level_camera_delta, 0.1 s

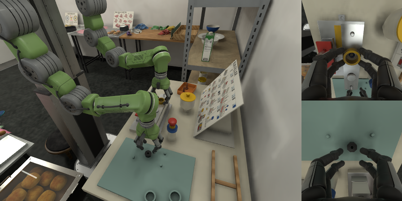R -34 576 401, 0 100 0, -95 0 33, 40, tips 18 -28 147, 18 28 147, -18 27 146, -18 -27 146. L 33 517 658, 0 100 0, 93 0 -36, 32, tips 19 24 146, 18 -24 146, -18 -25 146, -18 25 146. Camera 633, -3 62 79, 100 5 0

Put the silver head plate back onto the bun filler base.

R500500500500500500499t500500500i500500500m500500500r500500500 L500500500500500500513t499506501i500495501m500495501r500505501
